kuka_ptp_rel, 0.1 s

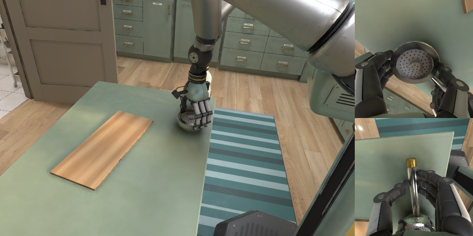R joints 104 33 -128 111 -58 1 -26, 469 -188 820, -1 0 -100, -98 -18 1, 16, tips 0 -18 144, 23 15 146, 0 15 146, -23 15 146. L joints 114 -5 -130 103 -45 14 -21, 441 -32 846, 1 2 -100, 80 -60 0, 99, tips 0 61 145, 23 -51 147, 0 -56 147, -23 -51 146. Torso joints 702. Base. Camera 243 717 1364, 27 -78 -56, -93 -36 6

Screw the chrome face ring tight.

R: PTP_REL {A1 0.14, A2 0.06, A3 0.04, A4 0.09, A5 -0.09, A6 0.10, A7 0.03}
R: GRIP(0.9)
L: PTP_REL {A1 0.01, A2 0.08, A3 0.15, A4 -0.07, A5 -0.18, A6 0.10, A7 -12.31}
L: GRIP(84.6)
SET_torso({t1 -1.2})
